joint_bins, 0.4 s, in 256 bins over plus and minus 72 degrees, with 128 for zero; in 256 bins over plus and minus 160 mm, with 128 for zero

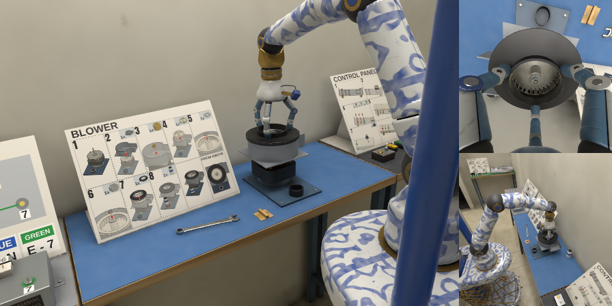R joints -10 26 2 87 0 67 -69, 541 94 1001, 0 0 -100, 17 99 0, 87, tips 0 -52 147, 45 26 146, -45 26 147. Torso joints 497. Base. Camera -359 518 1351, 88 -28 -39, -33 -94 -7

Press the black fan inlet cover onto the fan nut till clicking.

128 129 128 130 128 125 128 129 128 128 128 128 129 128 128 129 128 128 128 128 128
